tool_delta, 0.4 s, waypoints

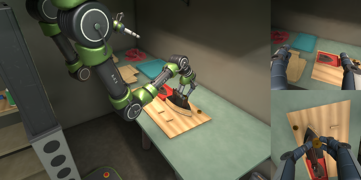R 262 587 817, 0 100 -1, -92 0 -38, 16, tips 0 -16 144, 12 17 146, -12 17 146. L -44 312 1139, 65 58 50, 61 -1 -79, 126, tips 0 75 145, 12 -74 147, -12 -74 147. Base. Camera 1646, -2 55 84, 100 4 0

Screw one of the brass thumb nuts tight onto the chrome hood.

R401484476500500480485t500511495i500491497m500491496 L500500500500500500500 B500500500
